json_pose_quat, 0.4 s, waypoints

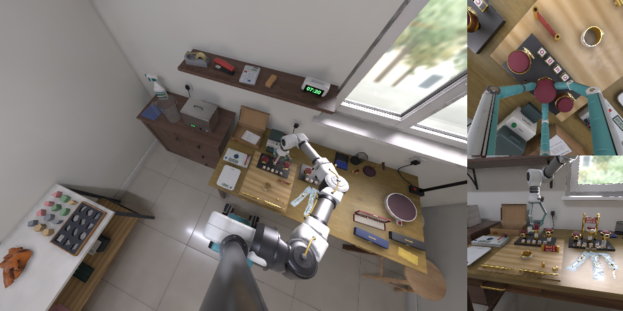R 614 -108 131, 0 0 -100, -29 96 0, 43, tips 0 -28 198, 24 14 199, -23 14 199. Base. Camera 33 17 1259, 39 17 -91, 38 -92 0
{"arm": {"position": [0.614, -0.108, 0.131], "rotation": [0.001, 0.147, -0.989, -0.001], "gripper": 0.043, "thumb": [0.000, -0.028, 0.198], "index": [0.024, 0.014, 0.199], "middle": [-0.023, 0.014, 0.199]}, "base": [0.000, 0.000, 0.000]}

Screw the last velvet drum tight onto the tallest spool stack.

{"arm": {"position": [0.614, -0.109, 0.129], "rotation": [-0.001, -0.281, -0.960, 0.002], "gripper": 0.028, "thumb": [0.000, -0.014, 0.195], "index": [0.005, 0.004, 0.193], "middle": [-0.006, 0.003, 0.193]}}
